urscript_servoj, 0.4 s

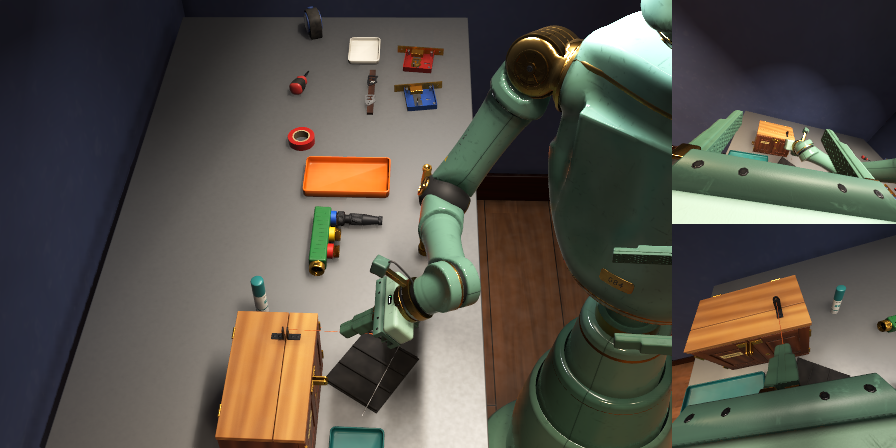R joints 22 21 -32 109 28 -138 -54, 475 -305 189, 45 -64 -62, -82 -58 0, 0. L joints 50 47 -23 134 -118 58 0, 416 89 536, 48 -87 -11, -86 -50 10, 110. Torso joints 468. Camera 1100 267 1388, -49 -46 -74, -64 76 -5
servoj([0.3919, 0.3610, -0.5632, 1.9087, 0.4821, -2.4005, -0.9406]) # right
rq_move(255) # right
servoj([0.8645, 0.8142, -0.3988, 2.3414, -2.0596, 1.0112, -0.0053]) # left
rq_move(0) # left
set_torso([0.468])

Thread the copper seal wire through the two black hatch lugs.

servoj([0.3991, 0.3780, -0.5716, 1.8887, 0.4811, -2.3693, -0.9424]) # right
rq_move(254) # right
